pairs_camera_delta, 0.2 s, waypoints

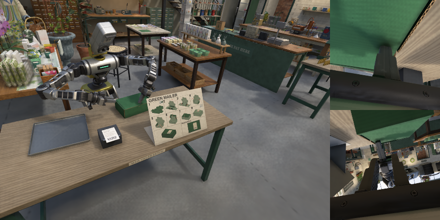R -365 -69 1214, 68 6 73, -61 -49 62, 24. L -195 -64 1335, -46 86 22, 60 48 -64, 0. Base. Camera 806, 7 -82 -56

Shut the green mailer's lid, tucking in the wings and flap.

R: position x=+11 y=+4 z=-6 rotation rx=-18.6 ry=+0.9 rz=-14.3 | L: position x=-1 y=+3 z=+3 rotation rx=+0.3 ry=+0.0 rz=+0.0 | base forward=+0 left=+0 turn_left=+0.0
